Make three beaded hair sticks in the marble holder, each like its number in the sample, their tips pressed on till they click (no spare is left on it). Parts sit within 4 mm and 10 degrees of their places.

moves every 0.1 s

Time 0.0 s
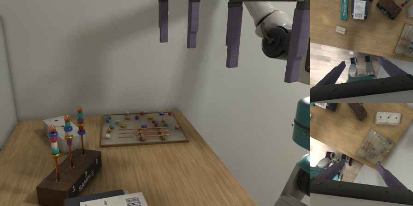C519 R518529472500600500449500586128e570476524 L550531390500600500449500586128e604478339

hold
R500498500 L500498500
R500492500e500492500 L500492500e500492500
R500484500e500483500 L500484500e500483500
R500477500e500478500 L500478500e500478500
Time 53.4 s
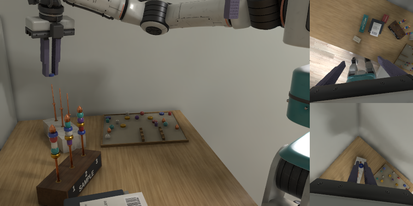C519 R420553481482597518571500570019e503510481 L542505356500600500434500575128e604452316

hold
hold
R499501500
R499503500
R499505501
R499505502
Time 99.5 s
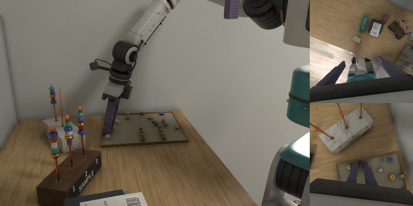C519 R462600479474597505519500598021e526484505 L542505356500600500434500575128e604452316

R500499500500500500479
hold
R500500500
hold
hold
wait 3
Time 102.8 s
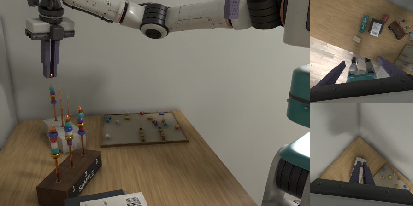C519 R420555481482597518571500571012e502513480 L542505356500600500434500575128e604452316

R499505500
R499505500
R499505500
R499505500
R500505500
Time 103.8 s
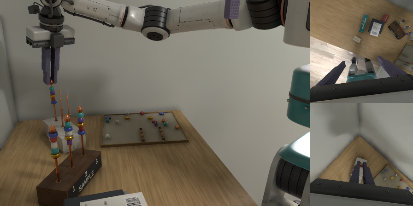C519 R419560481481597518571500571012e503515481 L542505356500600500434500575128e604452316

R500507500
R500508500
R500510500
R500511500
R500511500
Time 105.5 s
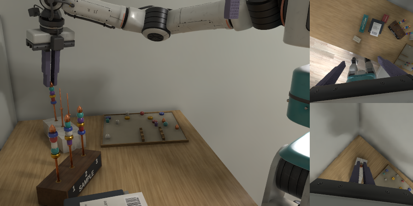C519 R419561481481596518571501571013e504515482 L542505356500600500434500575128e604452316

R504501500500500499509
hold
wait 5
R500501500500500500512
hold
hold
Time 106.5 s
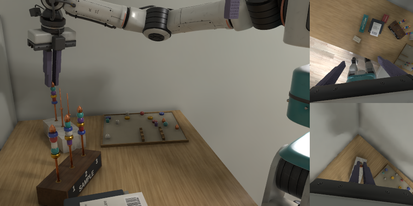C519 R420561481482597518571500571013e504515482 L542505356500600500434500575128e604452316

hold
R500501500
hold
R500498500
R500491500
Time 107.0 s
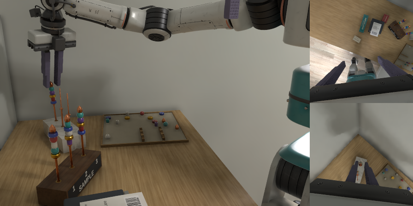C519 R420562481482597518571500571025e504515482 L542505356500600500434500575128e604452316

R502483501500500500497
R510476502500500500496
R521473503499500499500
R534480506498500498500e522480536
R544491508497499497500
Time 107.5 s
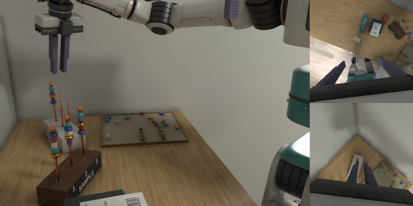C519 R429550482482597517571500571021e509509491 L541505356500600500434500575128e604452316

R550502507497498496500e545438548
R551510505496498496500e544435534
R550520505496500495500e541449522
R548527506496500495500e536464515
R547530507496499496500e532475512
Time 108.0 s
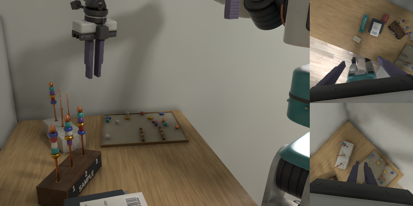C519 R455558485487598513569499572021e531481508 L542505356500600500434500575128e604452316

R547529507495499496500
R547529506496499496500
R546528506497499496500
R546528506497499496500
R546528506497499496500
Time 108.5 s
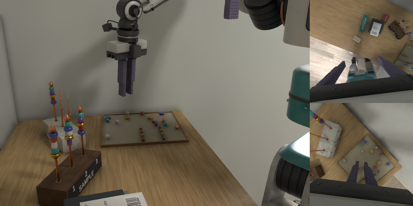C519 R480573489493600507567500574021e546472512 L542505356500600500434500575128e604451316

R546527506497499497500
R545527506497499497500
R537529505497499497500
R526530504498500497500
R515526502498500497500e494509502
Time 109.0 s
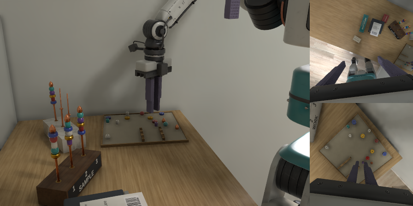C519 R501589491498600501566500575021e552470513 L542505356500600500434500575128e604451316

R507519500e493510502
R502510500
hold
hold
R500504501500505500500
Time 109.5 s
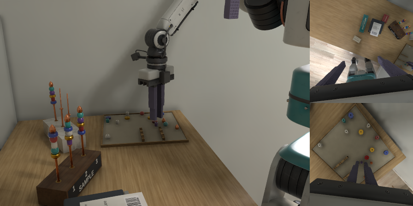C519 R503594492499600500566500575021e550472513 L542505356500600500434500575128e604452316

R499508501500510500500
R499512501500508500500
R500513500
R500510500
R500507500
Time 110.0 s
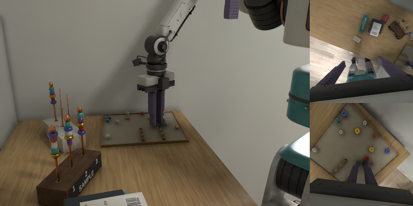C519 R503600492499600500573500568021e546475513 L542505356500600500434500575128e604452316

R500504500
hold
hold
R500500500500500500487
hold
hold
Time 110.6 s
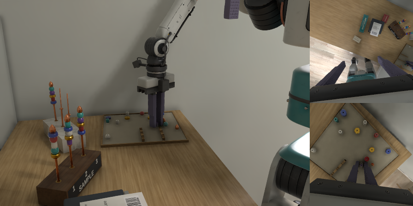C519 R503601492499600500573500568020e546475513 L542505356500600500434500575128e604452316

hold
hold
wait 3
R500492500
R499482500500501500500
R495473499500505499500
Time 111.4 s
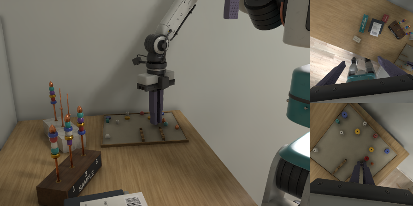C519 R503597492499600500574500567011e548473513 L541505356500600500434500575128e604452316

R488467496500508500500
R477466492500510500500e505498501
R467468489500510500500
R461470487500510500500
R460471487500511500500
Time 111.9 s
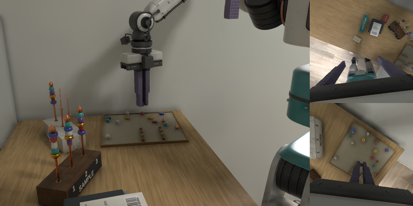C519 R489580487500600500584500554011e548473513 L542505356500600500434500575128e604451316

R460471487500511500500
R460471487500511500500
R461470488500511500500
R463467489500511501500
R468462490500511501500
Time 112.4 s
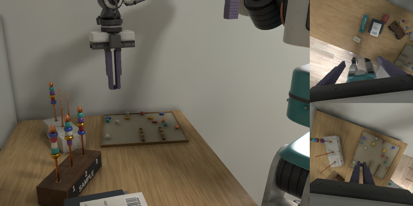C519 R468563481500600500594500535011e535479510 L541505356500600500434500575128e604451316

R471461491500511501500
R465472489500511501500
R457487486501511500500
R457501487501511500500
R461509489501510501500e460568464
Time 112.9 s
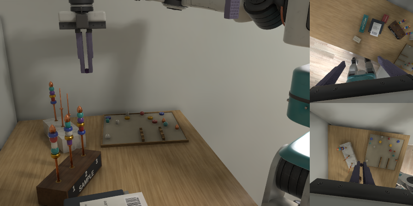C519 R448550474501600499599499514011e517498500 L541505356500600500434500575128e604451316

R463509489501509501500e463547455
R463505487501507501500e466524451
R468504488502506501500
R476503492502504502500
R484501496502502502500
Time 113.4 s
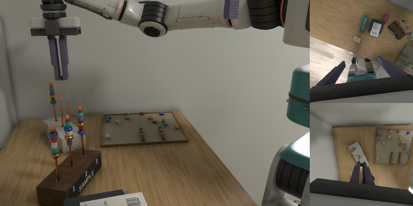C519 R432554469501600499600499500011e501511479 L541505356500600500434500575128e604452316

hold
hold
hold
hold
R500502500
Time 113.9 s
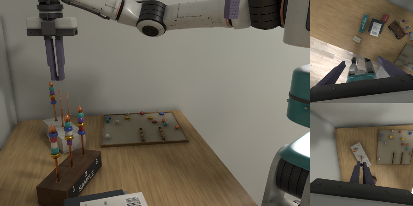C519 R430554468500600500600500500011e500511477 L542505356500600500434500575128e604452316

R500504500
R500505500
R500505501
R500505500
R500505500
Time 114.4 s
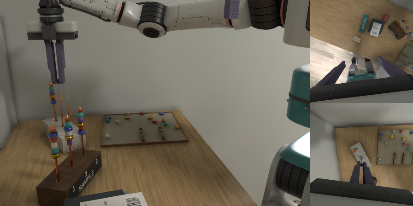C519 R430557468500600500600500500011e501512477 L542505356500600500434500575128e604452316

R500505500
R500505500
R500505500
R500505500
R500505500
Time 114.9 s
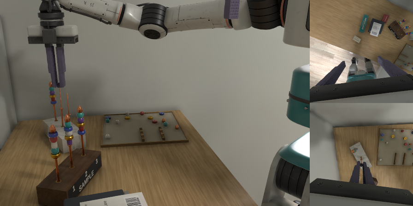C519 R430560469500600500600500500011e501513478 L542505356500600500434500575128e604452316

R500505500
R500504500
R500504500
R500503500
hold
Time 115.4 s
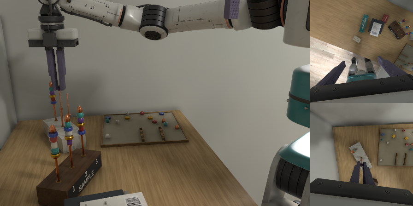C519 R430562469500600500600500500011e502514479 L542505356500600500434500575128e604452316

hold
hold
R500506500
R500513499
R499519499
R499522499
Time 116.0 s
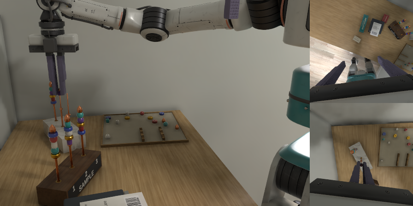C519 R430567468500600500600500500011e502515479 L542505356500600500434500575128e604452316

R499522499
R499519499
R500514499
R500509499500500500517
hold
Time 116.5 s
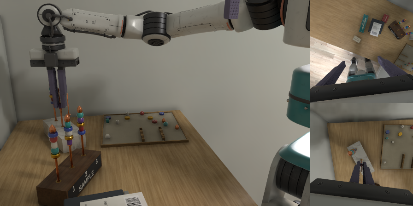C519 R430576468500600500600500500011e503518479 L542505356500600500434500575128e604452316

hold
hold
hold
hold
hold
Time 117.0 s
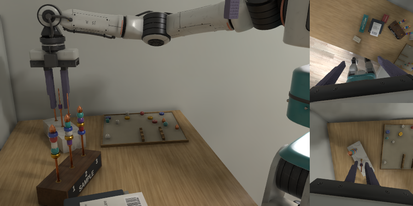C519 R430576468500600500600500500028e503518479 L542505356500600500434500575128e604452316

hold
R500499500
R500491500
R500480500
R500468500
R502459502
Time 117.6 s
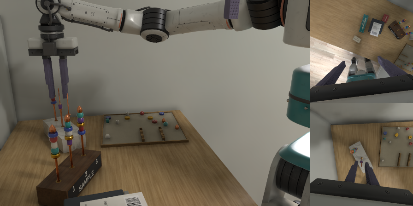C519 R430565468500600500600500500028e502516479 L542505356500600500434500575128e604452316

R509457508
R519462517
R529479527
R537498534500500500500
R538515533e547444556
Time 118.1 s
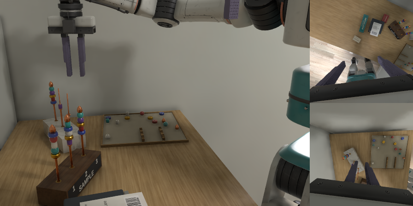C519 R443554480499600501600501500028e512506495 L541505356500600500434500575128e604452316

R538526529499499499500e545434539
R537534528e537450523
R535536529e531467515
R534536530
R534534530
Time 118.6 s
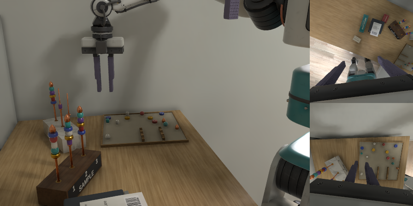C519 R462572496500600500600500501028e531482508 L542505356500600500434500575128e604452316

R534534530
R533534528
R526534523
R519533516
R510528509
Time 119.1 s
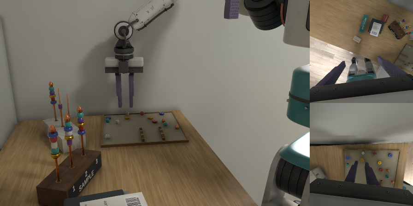C519 R476591508500600500600500501028e537479511 L542505356500600500434500575128e604452316

R504519503
R501510501
hold
hold
hold
R500507500
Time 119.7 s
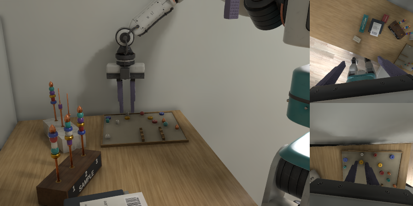C519 R477595508500600500600500501028e536481511 L542505356500600500434500575128e604452316

R499515500
R499516500
R500511501
R501506500
R500502500
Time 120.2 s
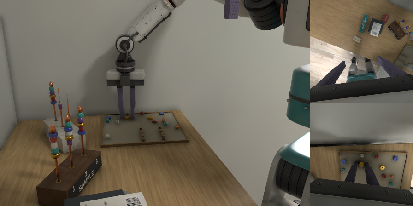C519 R476601508500600500600500501028e533484510 L542505356500600500434500575128e604452316

hold
R500500500500499500486
hold
hold
hold
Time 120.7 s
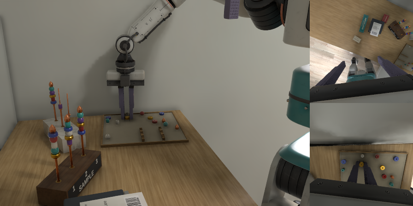C519 R476601508500600500600500502019e533484510 L542505356500600500434500575128e604452316

hold
hold
R500492500500501500495
R499483500
R497473497
R492466493e511491503
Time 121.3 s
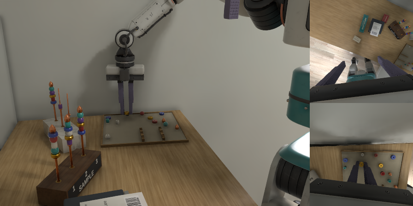C519 R476594508500600500600500501019e535481510 L542505356500600500434500575128e604452316

R484463486
R476464480
R472467477
R471467476
R471467475
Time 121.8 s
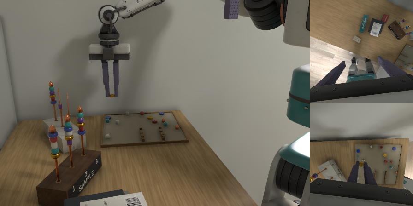C519 R463575498500600500600500501019e533481509 L541505356500600500434500575128e604451316

R472466476
R476462480
R479459483
R478462481
R474472479
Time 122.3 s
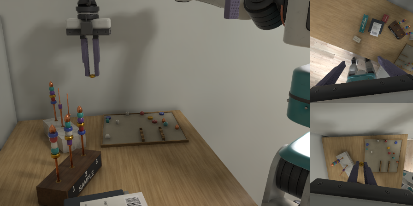C519 R450554486500600500600500501019e523489505 L542505356500600500434500575128e604451316

R468490475500501501500e460561468
R465505472e457557454
R467509471e463533451
R470506474
R478504481502500501500
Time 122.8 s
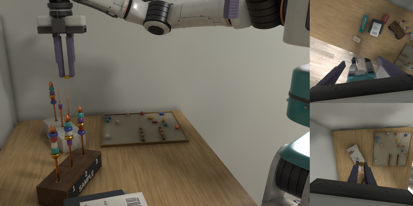C519 R434553473501600499600499500019e504511483 L541505356500600500434500575128e604451316

R485503488
R492501494
R497500498
hold
hold
hold
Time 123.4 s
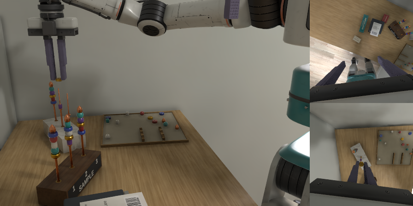C519 R430554470500600500600500499019e501511478 L542505356500600500434500575128e604451316

R499502500
R499504499
R499505498
R499505498
R499505498
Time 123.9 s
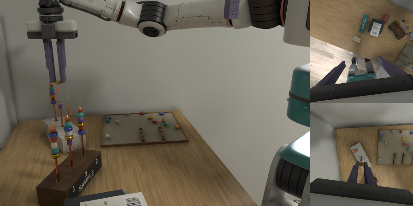C519 R430556469500600500600500499019e501511477 L542505356500600500434500575128e604451316

R499505499
R499505499
R500505499
R500505499
R500505500
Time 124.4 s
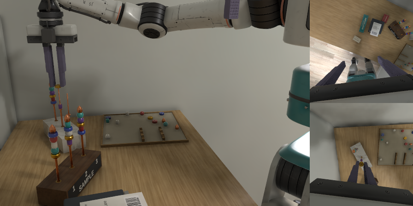C519 R429559468500600500600500499019e501512477 L542505356500600500434500575128e604451316

R500505500
R500505500
R500504500
R500504500
hold
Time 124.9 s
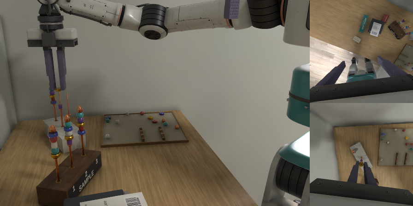C519 R429562468500600500600500499019e501513478 L542505356500600500434500575128e604451316

hold
hold
hold
R500508500
R500516500
R501521499
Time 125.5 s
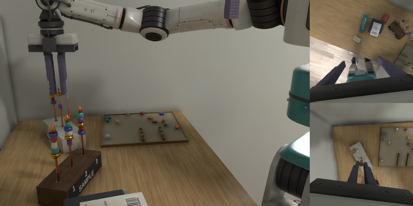C519 R429566468500600500600500500019e502515478 L542505356500600500434500575128e604451316

R501521499
R501516500
R500510500499500500510
R500505500
hold
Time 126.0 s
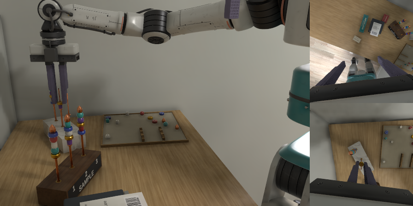C519 R430572468500600500600500500019e503517480 L542505356500600500434500575128e604451316

hold
hold
hold
R500498500
R500492500
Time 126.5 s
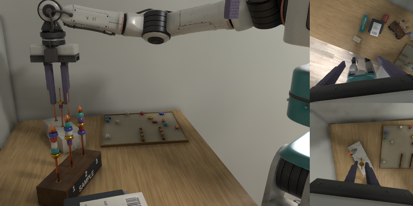C519 R430572468500600500600500500029e503517480 L542505356500600500434500575128e604451316

R500483500
R500472500
R501465500500500500496
R504466500501501500500
R507471500501504500500
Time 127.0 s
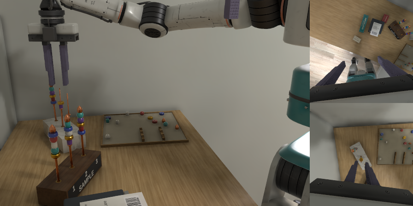C519 R431556468499600500600501498029e502512479 L542505356500600500434500575128e604451316

R512479500500510500500
R518488500499515500500
R521497499500517499500
R520504499500517499500e515495524
R518513499499517499500
